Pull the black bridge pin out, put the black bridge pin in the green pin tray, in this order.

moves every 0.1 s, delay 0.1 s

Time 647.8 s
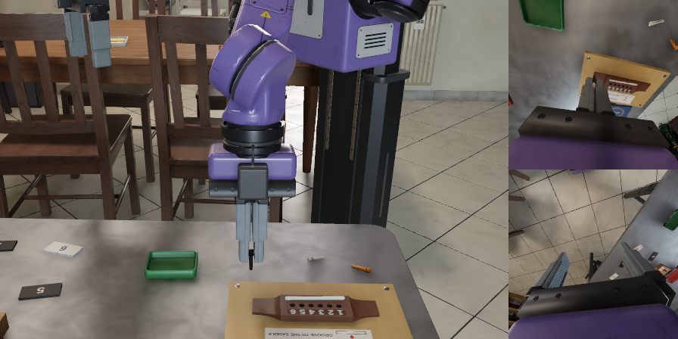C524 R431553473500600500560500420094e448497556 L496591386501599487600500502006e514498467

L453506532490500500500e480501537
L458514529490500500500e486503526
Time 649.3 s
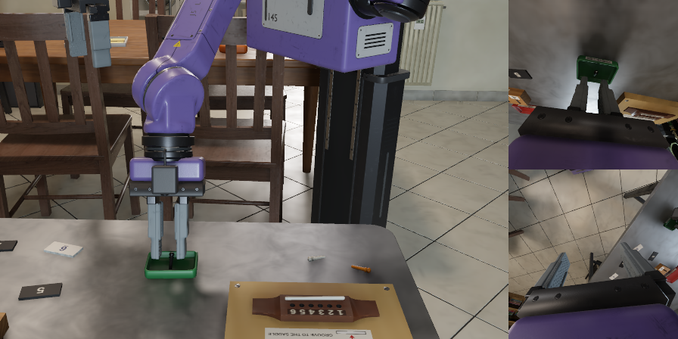C524 R431553473500600500560500420094e448497556 L473604401501594466600500502022e505503480

L500496501500500500508
L500490502e504490499
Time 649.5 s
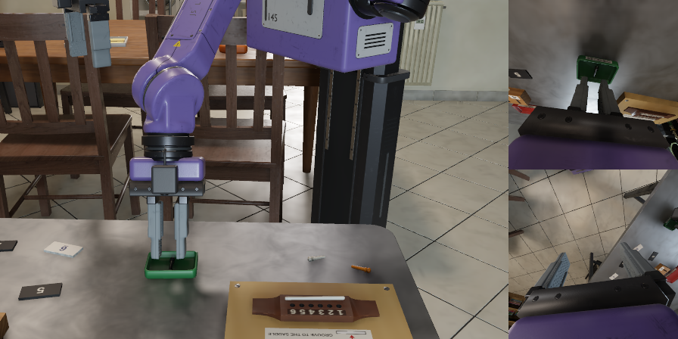C524 R431553473500600500560500420094e448497556 L473604401501594466600500502022e505503480

L500476504500500500530e509478500
L500459507e515465501
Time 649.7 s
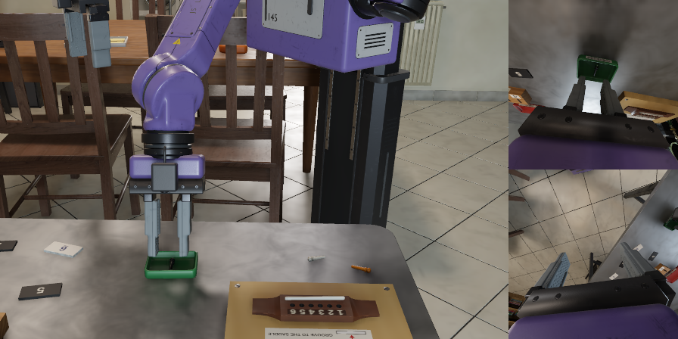C524 R431553473500600500560500420094e448497556 L473602402501594466600500502030e505501480

L501451509500500500535e519460504
L501454509e520464502
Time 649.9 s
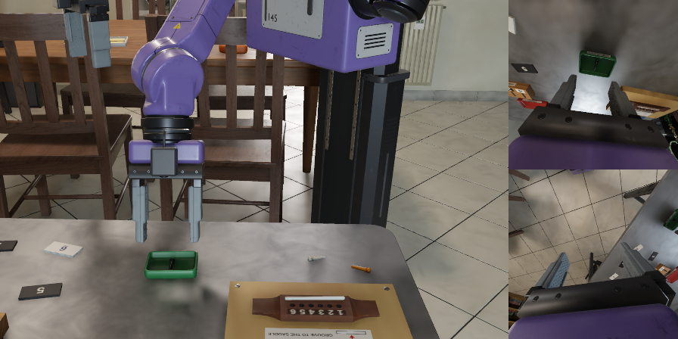C524 R431553473500600500560500420094e448497556 L472593403500594466600500502074e510491481

L501467506e515476501
L499483503e508488500
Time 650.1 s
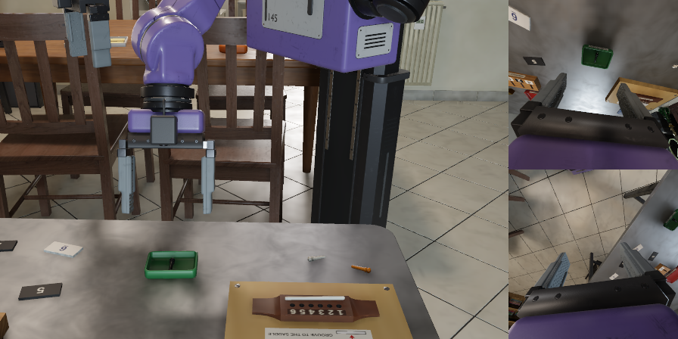C524 R432553474500600500560500420094e448497556 L473584405500594465600501502094e513486481

hold
hold
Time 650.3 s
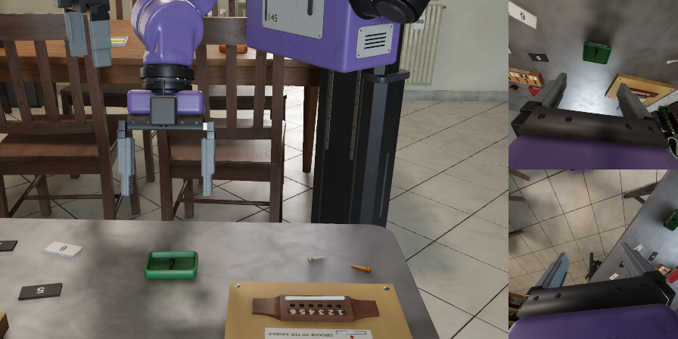C524 R432553473500600500560500420094e448497556 L473582405500594466600501502094e514485481

hold
hold
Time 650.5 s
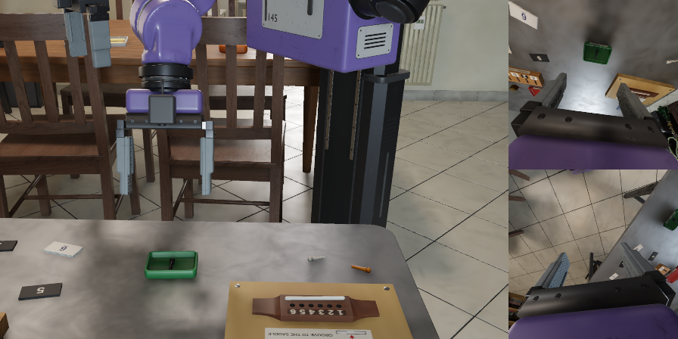C524 R431553473500600500560500420094e448497556 L472582405500594466600500502094e514485481

hold
hold
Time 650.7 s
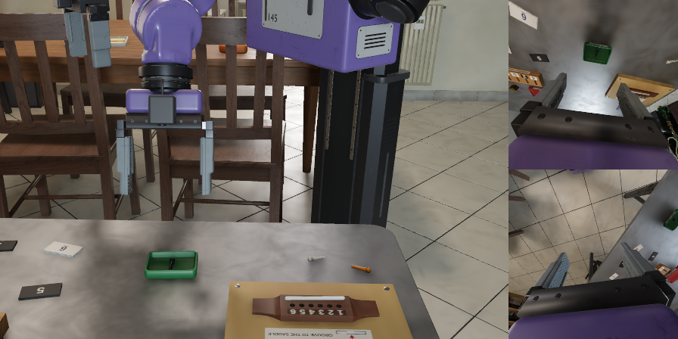C524 R431553473500600500560500420094e448497556 L472582405501594466600500502094e514485481

hold
hold
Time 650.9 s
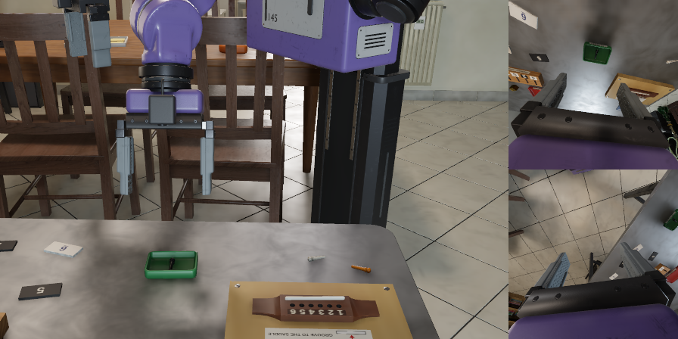C524 R431553473500600500560500420094e448497556 L472582405501594466600500502094e514485481

hold
hold
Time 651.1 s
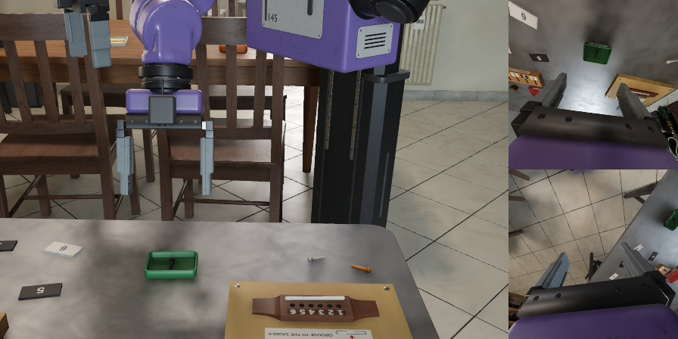C524 R431553473500600500560500420094e448497556 L472582405501594466600500502094e514485481

done
